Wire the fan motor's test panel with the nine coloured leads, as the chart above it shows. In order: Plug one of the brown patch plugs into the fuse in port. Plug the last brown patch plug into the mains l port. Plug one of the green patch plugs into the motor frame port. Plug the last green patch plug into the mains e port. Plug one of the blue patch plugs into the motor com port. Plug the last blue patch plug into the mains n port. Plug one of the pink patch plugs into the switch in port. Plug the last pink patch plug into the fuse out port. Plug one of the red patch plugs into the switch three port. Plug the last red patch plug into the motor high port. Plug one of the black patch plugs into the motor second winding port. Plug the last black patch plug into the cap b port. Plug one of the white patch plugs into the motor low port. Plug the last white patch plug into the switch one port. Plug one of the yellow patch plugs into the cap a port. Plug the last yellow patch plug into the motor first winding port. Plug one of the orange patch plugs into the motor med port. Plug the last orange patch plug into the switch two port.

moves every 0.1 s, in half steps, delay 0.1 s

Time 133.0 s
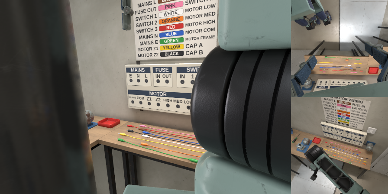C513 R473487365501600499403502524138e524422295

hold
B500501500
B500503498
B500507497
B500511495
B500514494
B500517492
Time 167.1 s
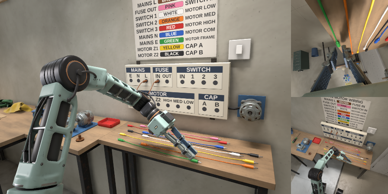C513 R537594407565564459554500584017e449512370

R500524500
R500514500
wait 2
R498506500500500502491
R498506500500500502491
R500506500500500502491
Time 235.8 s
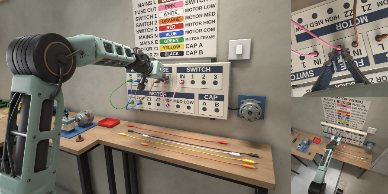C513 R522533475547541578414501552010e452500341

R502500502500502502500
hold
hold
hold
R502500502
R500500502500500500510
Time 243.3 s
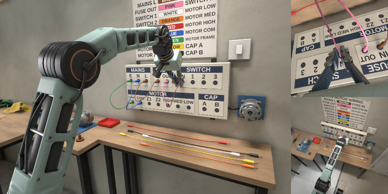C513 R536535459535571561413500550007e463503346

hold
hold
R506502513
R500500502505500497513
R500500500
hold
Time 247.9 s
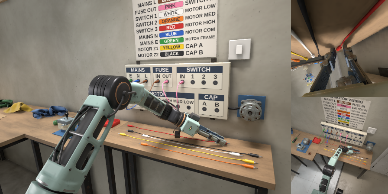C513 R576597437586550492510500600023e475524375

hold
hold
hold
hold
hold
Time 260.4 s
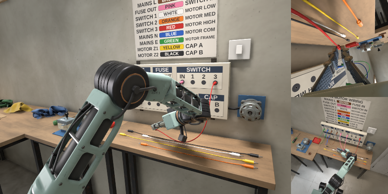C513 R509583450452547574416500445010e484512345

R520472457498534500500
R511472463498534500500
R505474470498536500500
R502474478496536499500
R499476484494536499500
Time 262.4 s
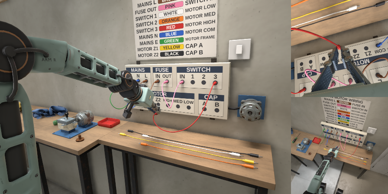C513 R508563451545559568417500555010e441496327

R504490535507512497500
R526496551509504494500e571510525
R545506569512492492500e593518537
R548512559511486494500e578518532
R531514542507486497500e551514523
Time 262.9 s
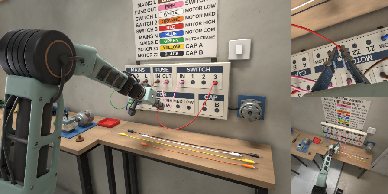C513 R515564465546552572416500554010e459500334

R519506518502492498500
hold
hold
R500500498500500498500
hold
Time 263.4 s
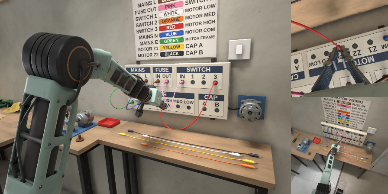C513 R517564467544550575414500551010e462501335

R500500500
hold
hold
R503494505
R506490511
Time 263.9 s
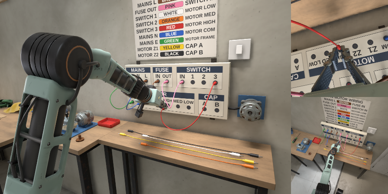C513 R518564467544550575414500551010e462501336

R508494514
R508500512
R508500512
R508500512
R505500507
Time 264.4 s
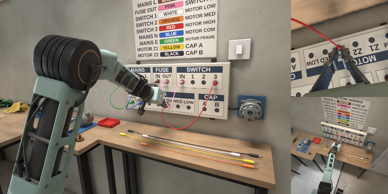C513 R520563471544550575414500551010e466502338

hold
R502500502
hold
R501500504
R508500512
R512500522502500498500
R514500525
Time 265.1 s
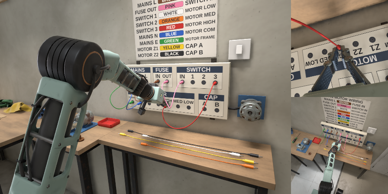C513 R520563472544550574414500551010e468503339

R514500525504500499500
R514500525
R511500518
R505498505500500500500
R499498496
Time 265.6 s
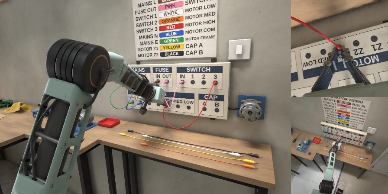C513 R522564474544550575414500551010e470504340

R497498495500500500500
R497498495
hold
hold
R496500497500500500510
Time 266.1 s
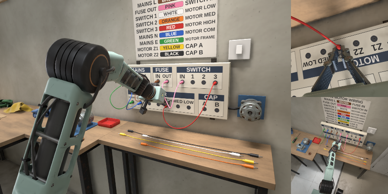C513 R522563474544550575414500551010e469504340

R495498495
R489486484
R477472472500500502506
R452462459
R431464453
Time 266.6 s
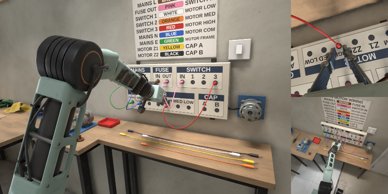C513 R516558468544550575414499551026e461500334

R415474455
R412490456496500499500
R438518461491496503500
R472542463487492506500
R492550464486488508500
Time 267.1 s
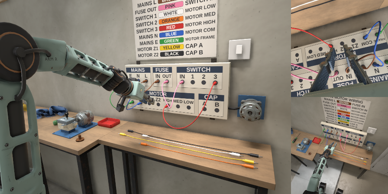C513 R499558457542553573413501549026e438497327

R491552468488484508500
R495552473491482505500
R496554475491480503500
R491546482496478501500
R487534492500478500500
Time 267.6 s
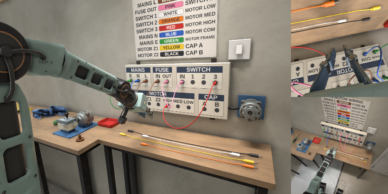C513 R496572449526561575405500533026e440496325

R486528498504478499500
R484528501506476499500
R478528508509470497500
R472528519509466497500
R470526531504464499500
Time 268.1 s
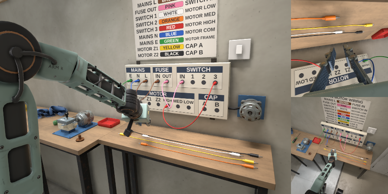C513 R492579450509557582401500511026e446497329

R468524541500464500500
R469522547496464499500
R469522551492464499500
R470520554490464498500
R475518552492464499500e546528563
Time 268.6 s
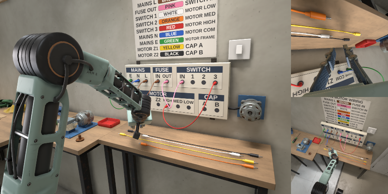C513 R483586462482560578403500477026e462502342

R480518547494466497500e542532562
R483514538494468497500
R490510525496476497500
R493506515498484498500
hold
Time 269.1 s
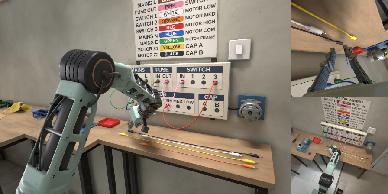C513 R479590472463564567413500451026e470509354

hold
hold
hold
R491508517
R484516532
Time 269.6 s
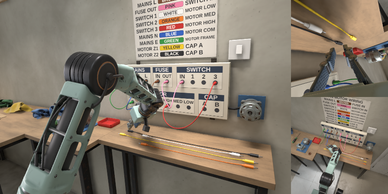C513 R478590474462564566414500450026e471509355

R485526530
R494526513
R497526504
R498524500
R500516500
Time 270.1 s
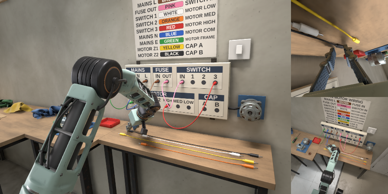C513 R476596478462565566414500450026e473512359

hold
R500506500500500500473
hold
hold
hold
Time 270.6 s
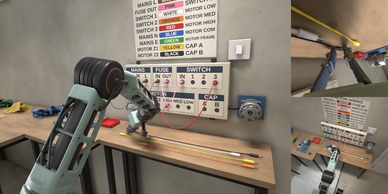C513 R475597478461564566414500449014e473513359

hold
hold
hold
hold
R505482497500504500500
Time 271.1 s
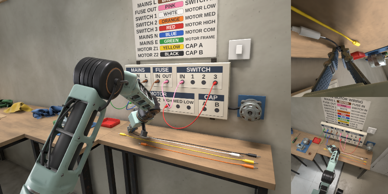C513 R475597478461564566414500450010e473513359

R506460489500508500500
R506452467500518500500
R509464449502528502500
R511472439504534503500
R511478437502536500500
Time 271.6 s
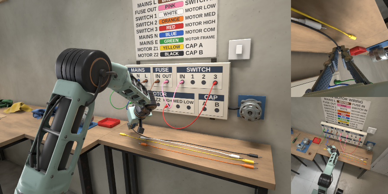C513 R477588470473563573406500465010e463503346

R512482441500536500500
R516482444500538500500
R518482454498536500500
R516480464494536501500
R518480479492534501500
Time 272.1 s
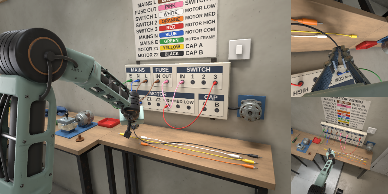C513 R481583455499562578400500499010e447497331

R519478493492530501500
R520476500496528501500
R520472500498528502500
R518472499498528500500
R522466500500530500500
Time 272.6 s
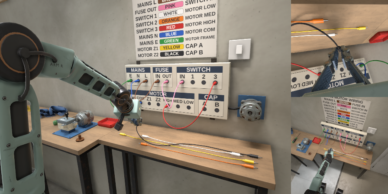C513 R487577453519566572403500526010e442497327

R526456501502532500500
R534452512504530499500
R546458537504524499500
R552470560502516498500
R555484579
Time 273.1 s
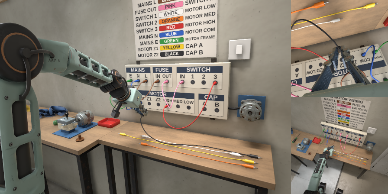C513 R496565458537565566413500549010e446498333

R551494578
R540498562
R522496538
R507498516
R502500502502500500500
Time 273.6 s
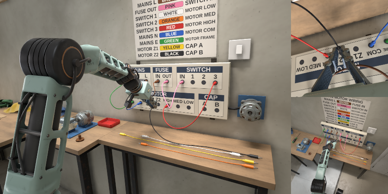C513 R506564474539565566414500550010e456502346

hold
hold
R505500509500502500500
R507500516500504500500
R509500518
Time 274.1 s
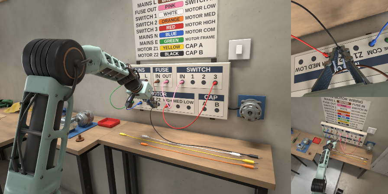C513 R507564476539564566414500551010e456502347

R509500516
hold
hold
hold
R508500514502500498500
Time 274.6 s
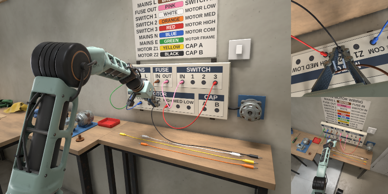C513 R508564478540564565415500552010e457503349

R514500523
R516500527503500496500
R516500527505500497500
R514500525
hold
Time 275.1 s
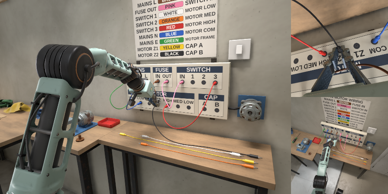C513 R510564481540564565415501552011e459505352

R503500507502500498500
R496500497500500500500
R497500495
R497500495
hold
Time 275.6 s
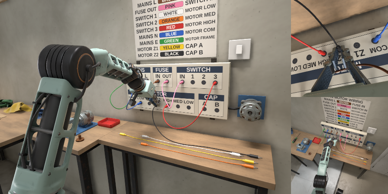C513 R510564481540564566415501552010e459504352

hold
R496500497500500502510
R497498495
R489486484
R480474466498500500506
R467474443
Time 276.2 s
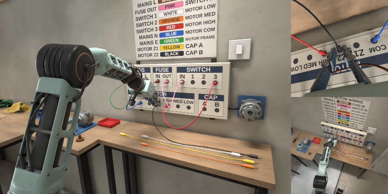C513 R508562479540564566415500552022e457502348

R457484423
R450498414
R453512410498502502500
R480530417493508505500
R514542429486514508500
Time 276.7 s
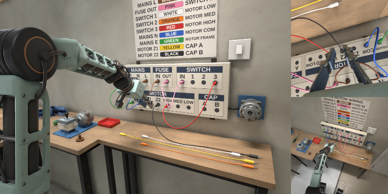C513 R497561457541565565415500553026e443497329

R546550433486522512500
R564548434488528510500
R572542427493532505500
R570534425498532502500
R570524423500530500500
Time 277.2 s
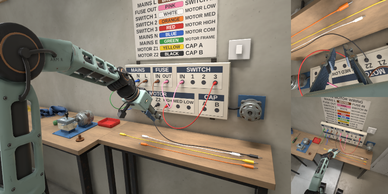C513 R511573438549573548430500571026e443497327

R577522422500530498500
R579516433501526496500
R587514442500524498500
R597512456500522498500
R601510469500522498500
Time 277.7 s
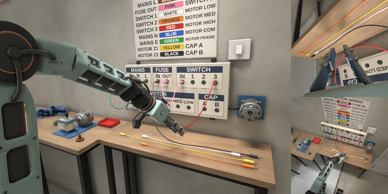C513 R533578420560572535450500586026e446497328

R604512474500524498500
R606514476500526498500
R605516478501528496500e562518539
R603514480501528494500e562520539
R607512480501530494500e563526544
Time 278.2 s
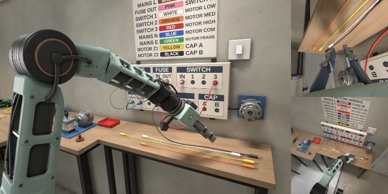C513 R561581413568570520471500596026e461501338

R606510484501530492500
R604508484501532492500
R598504485501530492500
R579502490501524492500
R554500495501516494500
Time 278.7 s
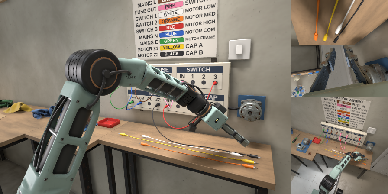C513 R589584408575566500499500600026e477511351

R527496499
R508500499500502498500
hold
hold
R498518502
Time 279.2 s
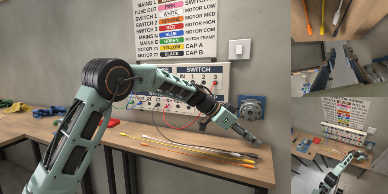C513 R594584408576565497504500600026e479512353

R498536502
R498544502
R497538504
R500532502
R500528500
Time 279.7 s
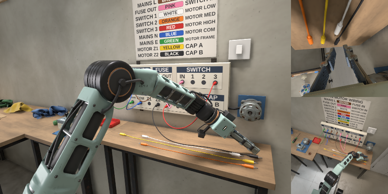C513 R593592408576565497504500600026e480514356

R498524500
R500522500
R500512500
hold
hold
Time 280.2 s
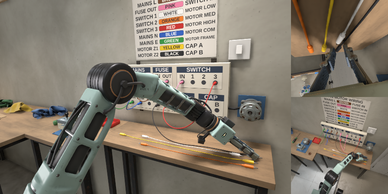C513 R593597408577564497504500600026e480515357

R500506500500500500474
hold
hold
hold
hold
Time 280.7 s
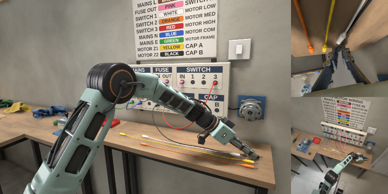C513 R593597408577564496504500600011e480515358

hold
hold
hold
hold
hold
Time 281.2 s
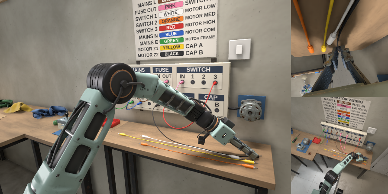C513 R593597408577564496505500600010e480515358

hold
hold
R496480501
R488456500500494500500
R463434493500482498500
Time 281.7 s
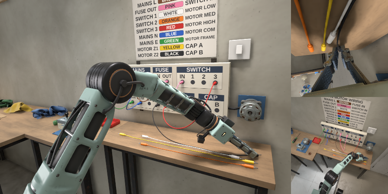C513 R591591408577564499501500600010e478513356

R435434487500472498500
R415434485500466498500
R409442486500462498500
R407444488500462500500
R408444492500462500500
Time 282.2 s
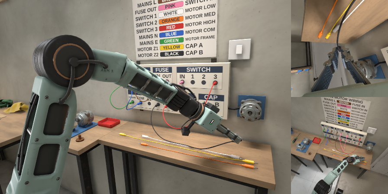C513 R570576404575562523471500596010e457499335

R429454500498466502500
R451462502498468502500
R466472508500468502500
R479480515500470500500
R490486521500470500500
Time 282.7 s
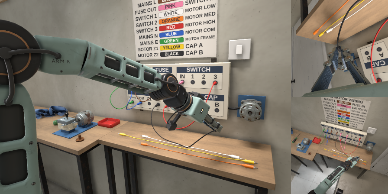C513 R557567406565562544444500583010e445497325

R501490531498468502500
R508494546498464502500
R517500566498460502500
R527500580500460500500
R535498591500466500500
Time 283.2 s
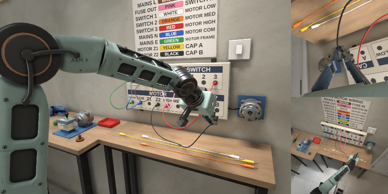C513 R560565420546564561420500560010e457499330

R541496592500476500500
R537494580
R530496560502496498500
R517494531
hold
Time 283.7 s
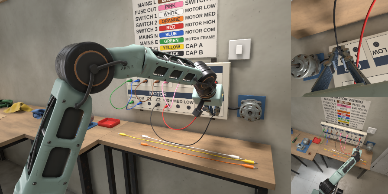C513 R569564438538565566414500550010e472505341

R500498500
hold
hold
hold
R505498507498502500500
R510498514
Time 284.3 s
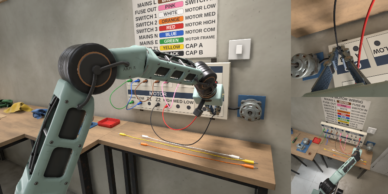C513 R569564438539564566414500551010e473505341

R509500518
R510500514500502500500
R505498509
R503498505
hold
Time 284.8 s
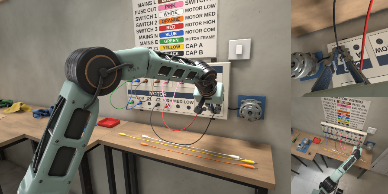C513 R571564441540565565415500552010e474507344

hold
R508498514504500499500
R514500523505500497500
R516500527505500497500
R515500529
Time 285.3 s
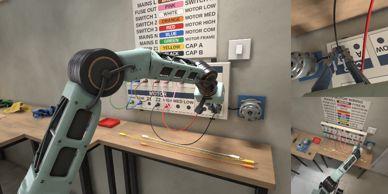C513 R573564443540565565414500552011e476508345

R514500525
hold
R503500507502500498500
R496500497500500500500
R497500495
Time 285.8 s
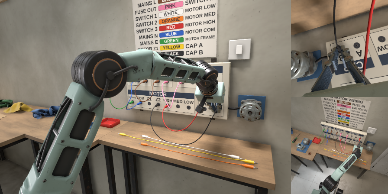C513 R573564444540565565414500552010e476508346

hold
R496500497
hold
R496500497500500500510
hold
R499496496
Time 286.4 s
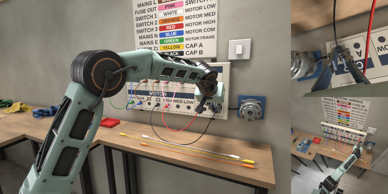C513 R573564444540564565414500552020e476508345

R493486484
R482474466500500500506
R468478442
R459496424498502502500
R456516415500510502500
